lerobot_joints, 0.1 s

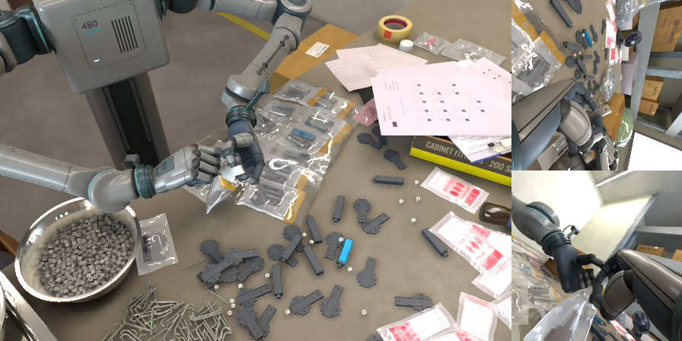R joints 94 42 67 97 -138 34 28, 561 71 903, 25 79 -57, 16 54 82, 0, tips 17 40 104, 20 51 102, 7 32 70, -8 29 64, -17 31 56. L joints 50 64 115 123 -3 32 20, 595 80 928, 57 -77 28, -66 -22 72, 0, tips 18 -35 105, 19 -60 105, 7 -32 70, -8 -28 64, -17 -30 56. Torso joints 688. Camera 1129 -127 1562, -60 29 -74, 48 88 -5
{"right_j1.pos": 93.9, "right_j2.pos": 41.8, "right_j3.pos": 66.9, "right_j4.pos": 97.0, "right_j5.pos": -137.9, "right_j6.pos": 33.9, "right_j7.pos": 27.7, "right_grip.pos": 0, "right_thumb_x.pos": 16.9, "right_thumb_y.pos": 39.9, "right_thumb_z.pos": 103.8, "right_index_x.pos": 20.1, "right_index_y.pos": 50.7, "right_index_z.pos": 101.5, "right_middle_x.pos": 6.8, "right_middle_y.pos": 32.2, "right_middle_z.pos": 70.2, "right_ring_x.pos": -8.0, "right_ring_y.pos": 28.9, "right_ring_z.pos": 63.9, "right_little_x.pos": -17.0, "right_little_y.pos": 30.8, "right_little_z.pos": 56.4, "left_j1.pos": 50.3, "left_j2.pos": 64.2, "left_j3.pos": 115.0, "left_j4.pos": 122.8, "left_j5.pos": -3.1, "left_j6.pos": 31.9, "left_j7.pos": 19.5, "left_grip.pos": 0, "left_thumb_x.pos": 17.9, "left_thumb_y.pos": -34.5, "left_thumb_z.pos": 104.6, "left_index_x.pos": 18.6, "left_index_y.pos": -59.7, "left_index_z.pos": 104.6, "left_middle_x.pos": 6.9, "left_middle_y.pos": -32.4, "left_middle_z.pos": 70.3, "left_ring_x.pos": -7.6, "left_ring_y.pos": -28.5, "left_ring_z.pos": 63.7, "left_little_x.pos": -17.2, "left_little_y.pos": -30.5, "left_little_z.pos": 56.5, "t1.pos": 687.5}

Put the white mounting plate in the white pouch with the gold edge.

{"right_j1.pos": 93.9, "right_j2.pos": 41.8, "right_j3.pos": 66.9, "right_j4.pos": 97.0, "right_j5.pos": -137.9, "right_j6.pos": 33.9, "right_j7.pos": 27.7, "right_grip.pos": 0, "right_thumb_x.pos": 19.5, "right_thumb_y.pos": 52.6, "right_thumb_z.pos": 95.7, "right_index_x.pos": 23.0, "right_index_y.pos": 40.7, "right_index_z.pos": 94.0, "right_middle_x.pos": 6.7, "right_middle_y.pos": 32.0, "right_middle_z.pos": 70.0, "right_ring_x.pos": -8.6, "right_ring_y.pos": 29.3, "right_ring_z.pos": 62.3, "right_little_x.pos": -16.7, "right_little_y.pos": 31.0, "right_little_z.pos": 57.4, "left_j1.pos": 49.2, "left_j2.pos": 63.6, "left_j3.pos": 115.2, "left_j4.pos": 122.4, "left_j5.pos": -5.0, "left_j6.pos": 32.3, "left_j7.pos": 20.3, "left_grip.pos": 1, "left_thumb_x.pos": 17.7, "left_thumb_y.pos": -39.6, "left_thumb_z.pos": 101.5, "left_index_x.pos": 19.6, "left_index_y.pos": -53.6, "left_index_z.pos": 101.4, "left_middle_x.pos": 6.9, "left_middle_y.pos": -32.5, "left_middle_z.pos": 70.5, "left_ring_x.pos": -8.2, "left_ring_y.pos": -28.8, "left_ring_z.pos": 63.6, "left_little_x.pos": -16.4, "left_little_y.pos": -30.6, "left_little_z.pos": 56.7, "t1.pos": 687.6}
